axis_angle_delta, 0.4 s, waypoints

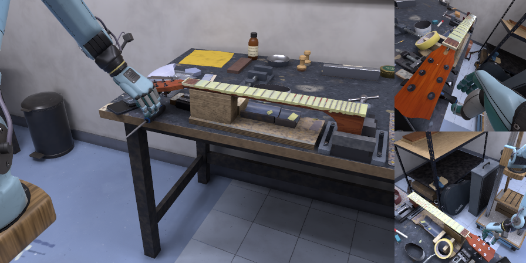R 840 42 58, 28 6 -96, -8 -99 -8, 38, tips 15 20 124, 21 73 126, 4 74 125, -12 74 122, -28 76 109. Camera 8 -535 542, 78 38 -50, 42 -91 -3

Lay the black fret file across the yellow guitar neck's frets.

position: 0.7 -0.3 -2.0; gripper: 3.2; thumb: 0.0 0.4 0.0; index: 0.0 -0.4 -0.1; middle: 0.0 -0.1 0.0; ring: 0.0 -0.3 0.0; little: 0.0 -0.4 0.0
